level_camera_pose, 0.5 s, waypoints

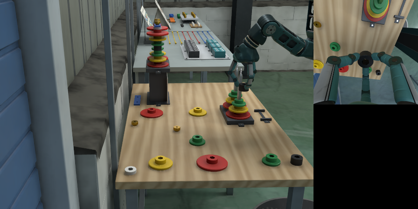R 342 431 1396, 0 100 -2, 94 -1 -35, 33, tips 0 -25 152, 21 12 152, -22 13 152. Base. Camera 650, 0 35 94, 100 1 0
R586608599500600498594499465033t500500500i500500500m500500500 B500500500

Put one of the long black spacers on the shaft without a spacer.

R590593634500600499556499417019t500511496i485492493m514492494
